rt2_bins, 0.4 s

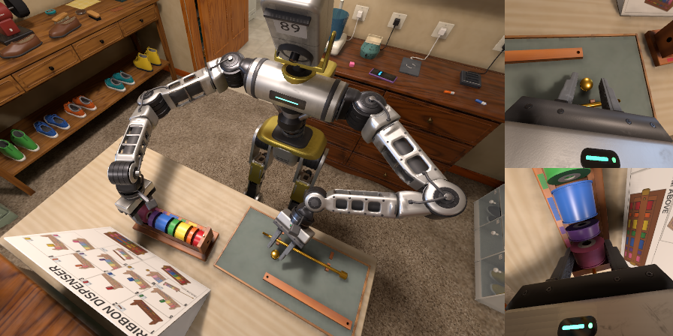R 544 -292 65, 10 0 -99, 99 9 10, 55. L 446 146 56, 62 -21 -76, -33 -95 0, 40. Base. Camera 688 178 799, -53 -27 -81, -47 88 1

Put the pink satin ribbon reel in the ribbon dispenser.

0 128 129 117 128 128 128 149 130 127 112 128 128 129 163 128 128 128
